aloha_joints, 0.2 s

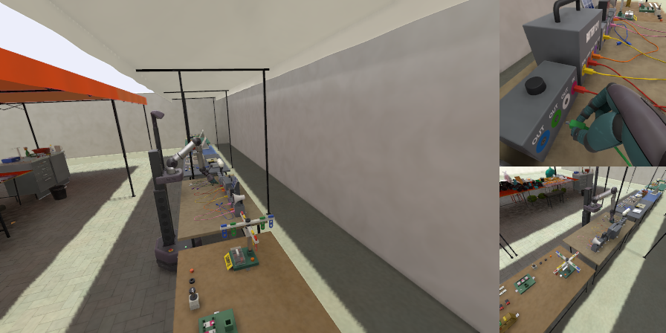R joints -14 57 11 115 78 -57 37, 516 32 61, 60 2 -80, 2 -100 0, 2, tips 17 34 124, 16 56 125, 6 45 62, -10 43 56, -22 42 51. Torso joints 752. Base. Camera 226 -2296 882, 28 92 -27, 95 -30 -5
[-0.238, 0.986, 0.199, 2.007, 1.358, -0.989, 0.652, 0.02, 0.017, 0.034, 0.124, 0.016, 0.056, 0.125, 0.006, 0.045, 0.062, -0.010, 0.043, 0.056, -0.022, 0.042, 0.051, 0.752, 0.000, 0.000, 0.000]

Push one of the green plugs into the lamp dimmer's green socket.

[-0.230, 1.014, 0.189, 1.965, 1.350, -0.980, 0.636, 0.00, 0.018, 0.047, 0.120, 0.019, 0.043, 0.120, 0.006, 0.045, 0.063, -0.010, 0.043, 0.056, -0.021, 0.041, 0.051, 0.752, 0.000, 0.000, 0.000]
